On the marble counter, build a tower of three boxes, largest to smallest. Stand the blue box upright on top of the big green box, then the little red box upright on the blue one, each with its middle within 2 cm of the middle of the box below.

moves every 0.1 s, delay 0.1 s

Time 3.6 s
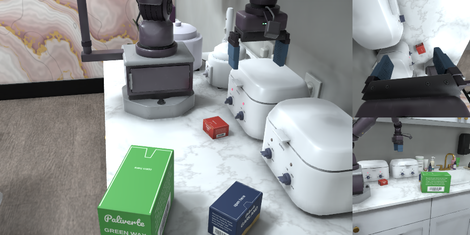C529 R543571440500600500402500481094e474506465

hold
R498504494500502500500
R496510484500505500500
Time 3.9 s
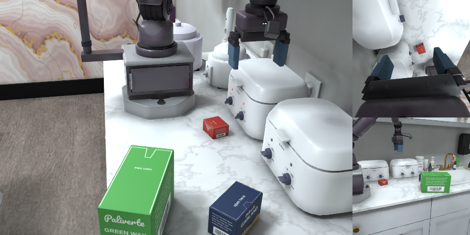C529 R543572439500600500402500483094e474507464

R493516473500510500500
R491522464500514500494
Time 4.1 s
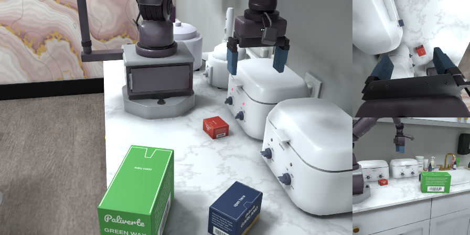C529 R542574435500600500401500487094e474508463

R489525459500517500500
R488525458500518500500
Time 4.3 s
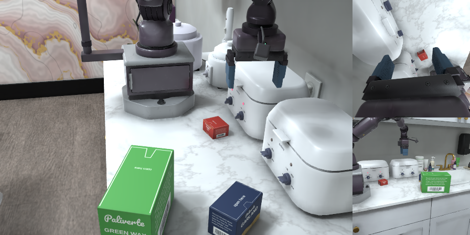C529 R539581424500600501400500503088e475514459

R489524458499518500500
R489524459499519500500
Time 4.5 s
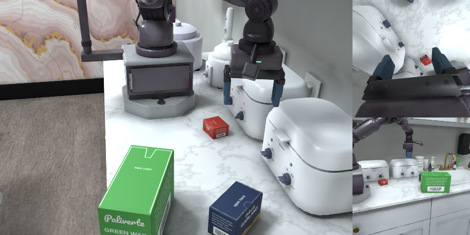C529 R537586415500600501401500516088e477519456

R489524460499519500500
R489525460499518500500
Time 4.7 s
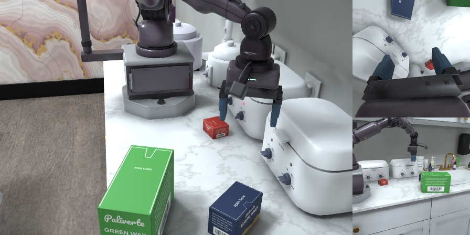C529 R534591406500600500405500531088e479524453

R489527460500518500500
R489530460500519500500
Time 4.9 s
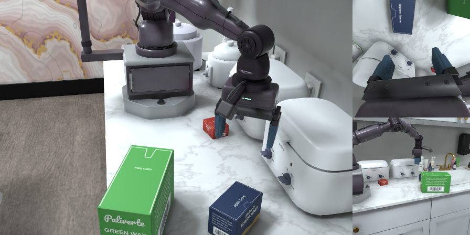C529 R532597397500600501410499544088e482531450

R491531464499517500500
R493530471499513500500
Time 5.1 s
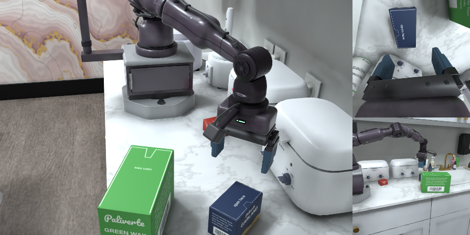C529 R530604389500600501417499555088e486539447

R495524481499509499500
R498517491
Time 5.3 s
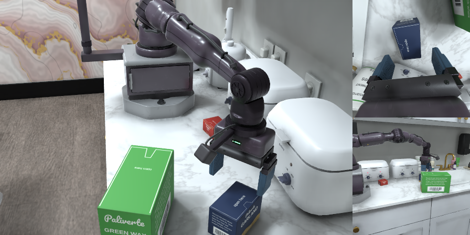C529 R529610384500600500421500561088e489545446

R500509497499501500500
hold
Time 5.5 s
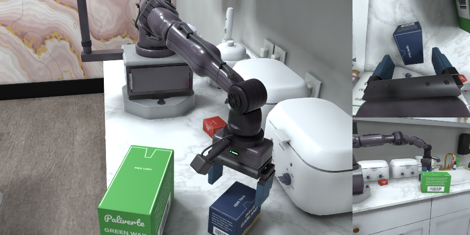C529 R529612384500600500422500562088e490547446

hold
R500499500500500500500
R500500500
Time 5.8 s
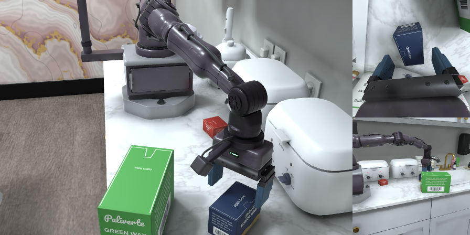C529 R528612384500600500422500562088e490547446

R500506500
R500516499
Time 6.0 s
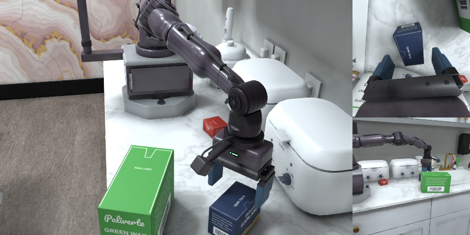C529 R528613384500600500422500562088e490548446

R500523499
R500526500
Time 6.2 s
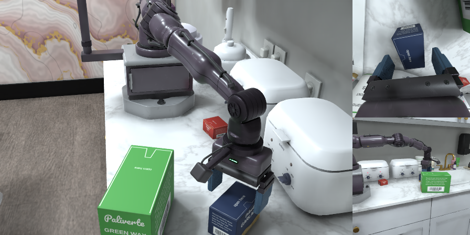C529 R528618383500600500422500562088e491551446

R501522500
R500515500500500500466
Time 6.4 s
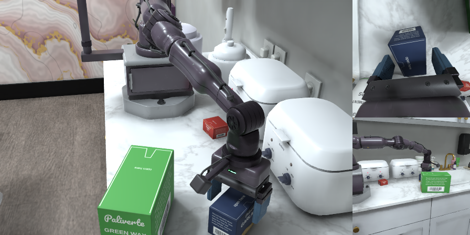C529 R529624383500600500422500562088e492554446

R500508500
R500503500
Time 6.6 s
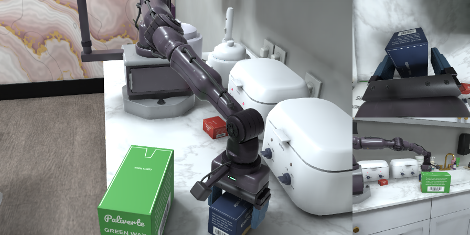C529 R529626383500600500422500562062e493556446

hold
hold
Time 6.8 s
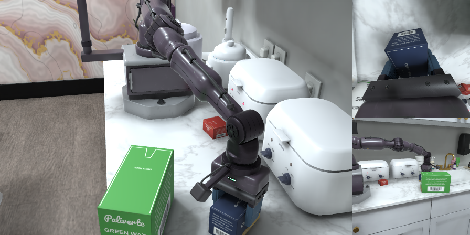C529 R529626383500600500422500562059e493556446

R499491500500499500500
R499479500500496500494
R496465499500493500500
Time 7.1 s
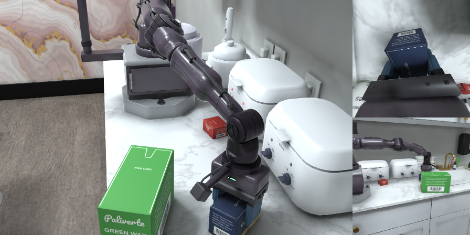C529 R528623383500600500421500561059e491553446

R492456500500491500500
R486453500500490500500
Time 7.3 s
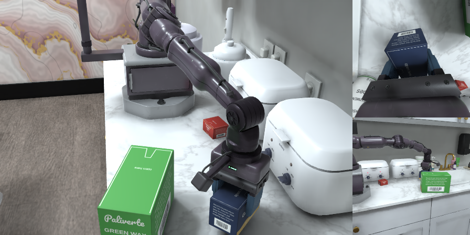C529 R528617383500600500418500557059e490550446

R480455500500489500500
R472459500500488500500
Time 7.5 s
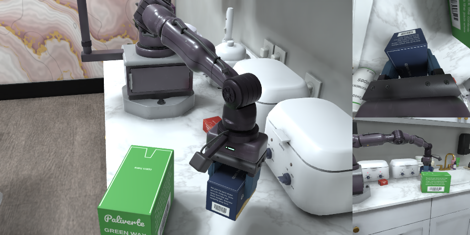C529 R525607383500600500414500551058e486543447

R465465500501488500500
R459472499501488500500
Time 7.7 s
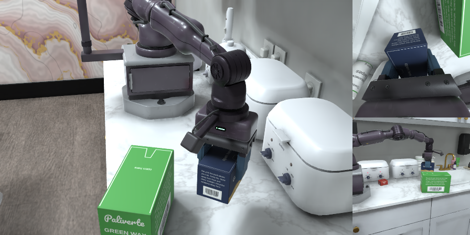C529 R519597383500600499410500543058e481537448

R455479499500489500500
R453484500500490500500
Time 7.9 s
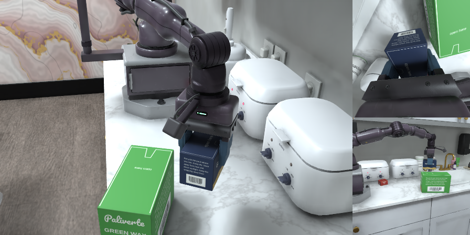C529 R507590383500600500405500532058e471532450

R453487500500490500500
R457492499500493500500
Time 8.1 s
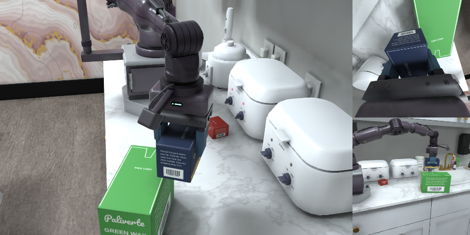C529 R497586383500600500403500524058e465531452

R465497499500496501500
R478503500
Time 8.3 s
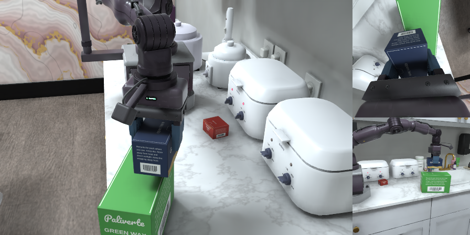C529 R489585383501600500402501520058e463530453

R489506500
hold
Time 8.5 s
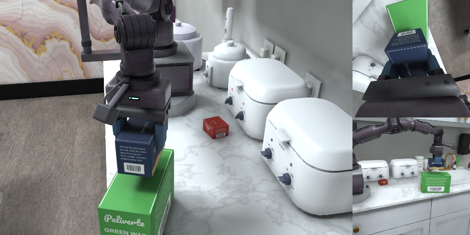C529 R484586383500600500402500519058e460531454

hold
hold
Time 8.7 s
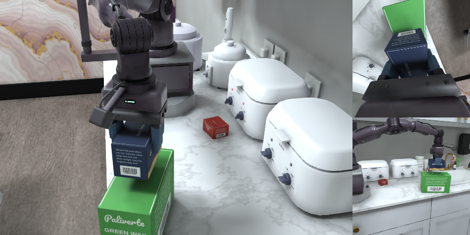C529 R483587383500600500402500519058e459531454

R500507499
R500513498
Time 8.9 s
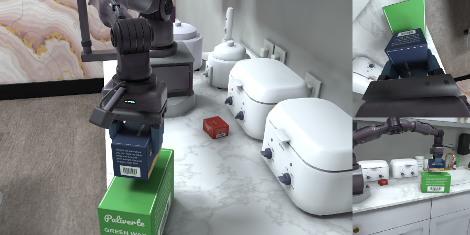C529 R483588382500600500402500519058e459532454

R500514498
R500512499
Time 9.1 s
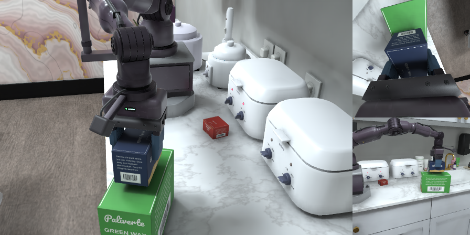C529 R483591382500600500402500519058e460533453

R500509499
R500506499
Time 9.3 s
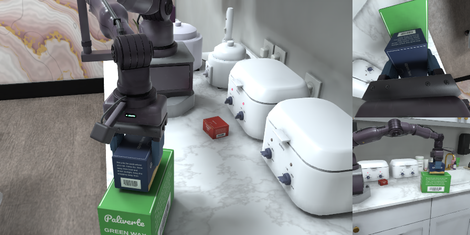C529 R483593382500600500402500519058e460534453

R500504500
R500502500500500500530
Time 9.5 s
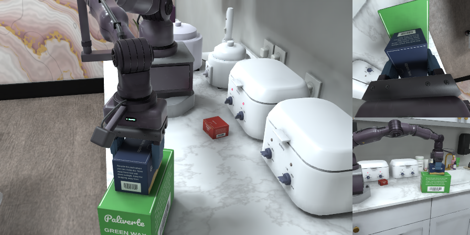C529 R483594382500600500402500519058e460535453

hold
R500500500
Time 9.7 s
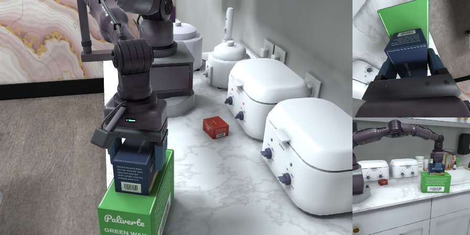C529 R483594382500600500402500519088e460535453

R500499500
hold
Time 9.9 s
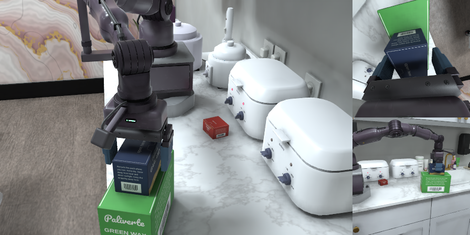C529 R483594382500600500402500519088e460535453

hold
hold
R500489501
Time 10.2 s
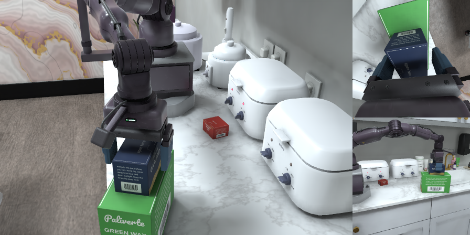C529 R483594382500600500402500519088e460535453

R501477502
R503466506
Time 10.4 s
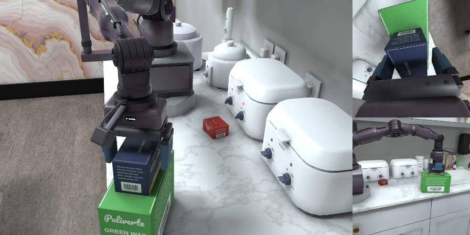C529 R483591382500600500402500519088e460532453

R506460512e500473511
R512464524500497500500
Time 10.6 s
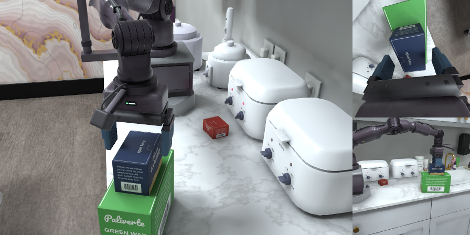C529 R484585383500600500402500519088e459530454

R517475535500494500500
R519492541501493500500
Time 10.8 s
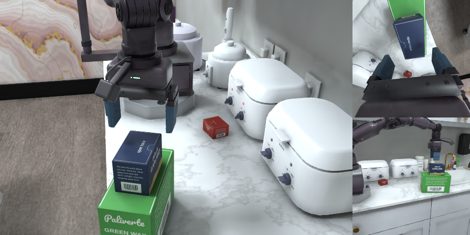C529 R487575390500600499401500516088e457519461

R521507544501493500484
R521516544501492499500
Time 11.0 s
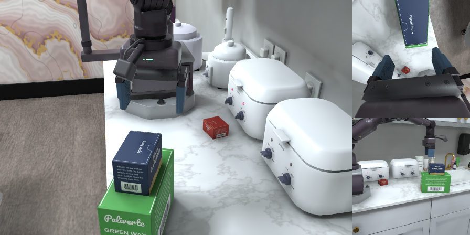C529 R491575399499600500401499510088e454514465

R521520543500491499500
R521522543500490500500
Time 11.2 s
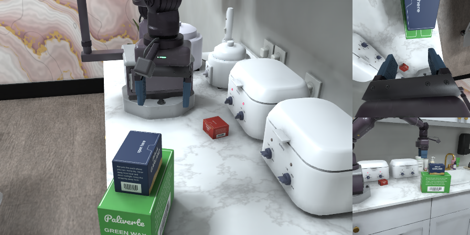C529 R496579409500600500400500504072e452512469

R520523542501490500500
R520522542501491500500
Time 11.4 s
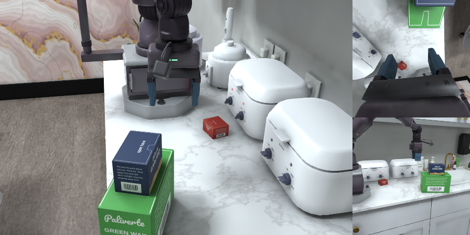C529 R499582416500600499400500498072e451511470

R521522542500491499500
R521522542500490499500
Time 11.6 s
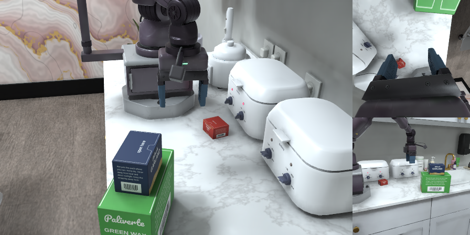C529 R505589428500600499401499489072e452509471

R520522542501490500500
R520522542501491500500
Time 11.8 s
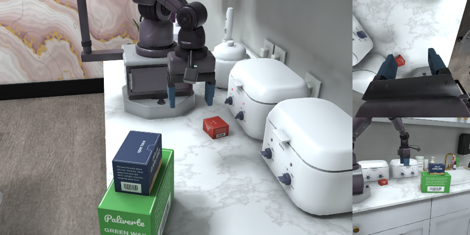C529 R510594438500600499402500482072e453508471

R520522542500491500500
R520523541500491500500
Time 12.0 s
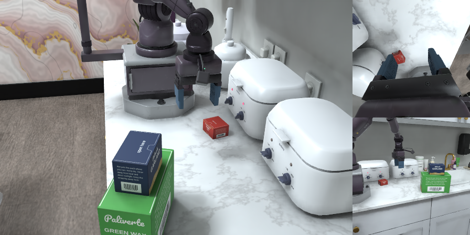C529 R514599447500600500403500475072e457508469

R519524541501491500500
R519525540501492500500
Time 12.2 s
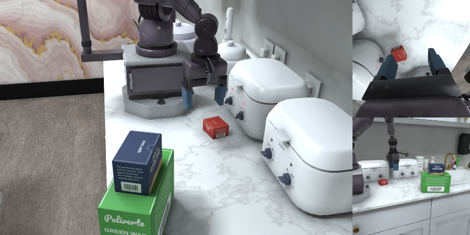C529 R518604456500600499405499468072e462508466

R518527537500493499500
R515527530500495499500
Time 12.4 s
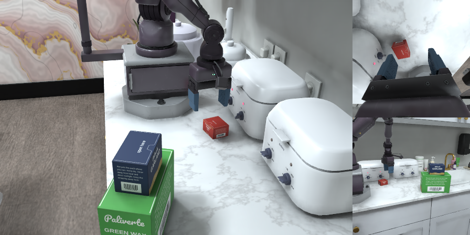C529 R522610465500600500407499463072e470510462

R510524522501497500500
R506517513501498500500
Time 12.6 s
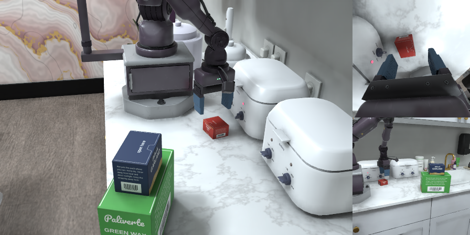C529 R525616471500600500409500459072e476514459

R502511505
R500505501
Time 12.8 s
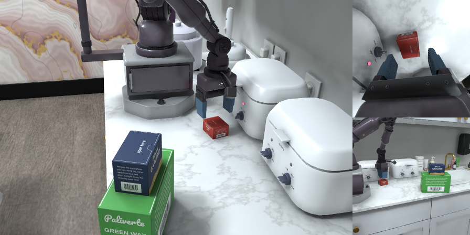C529 R526619473500600500409500458072e478516457

R500501500
hold
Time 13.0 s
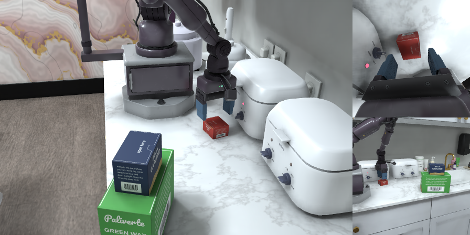C529 R526620473500600500409500458072e478516457

hold
R500509500
R500518501
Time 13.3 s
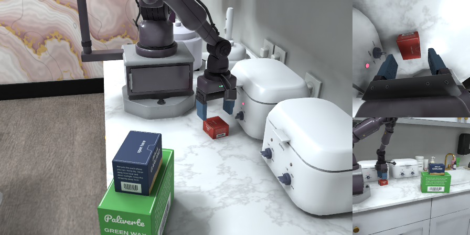C529 R526620473500600500409500458072e479517456

R500522502
R500522501
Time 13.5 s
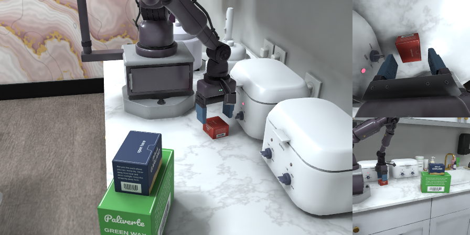C529 R526625474500600500409500458072e481521454

R500516501
R500510500500500500472
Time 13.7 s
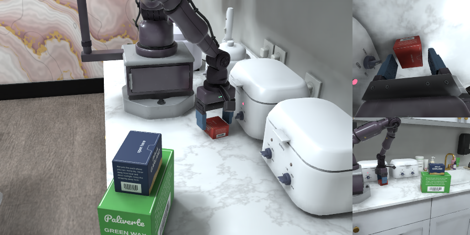C529 R526630474500600500409500458072e482525452

R500505499
R500502500
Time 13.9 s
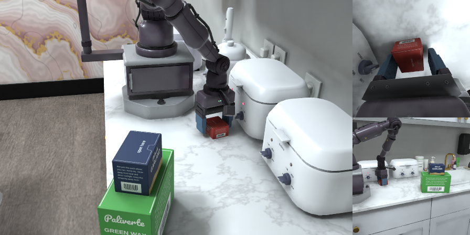C529 R526632474500600500409500458062e483526451

hold
hold
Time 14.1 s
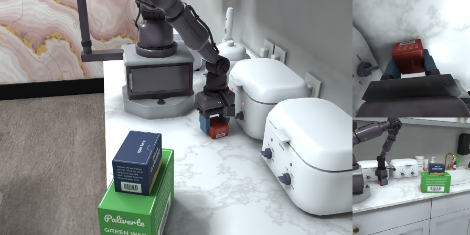C529 R526632474500600500409500458049e483526451

hold
R500500500500500500494
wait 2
R499489499e494492504
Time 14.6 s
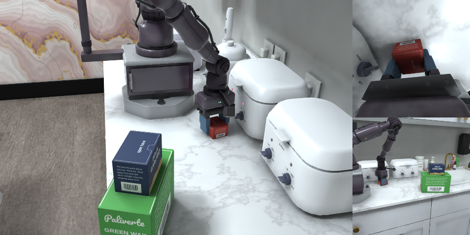C529 R526632474500600500409500458048e483526451

R498476496e489479510
R495465489500502500500e482467519
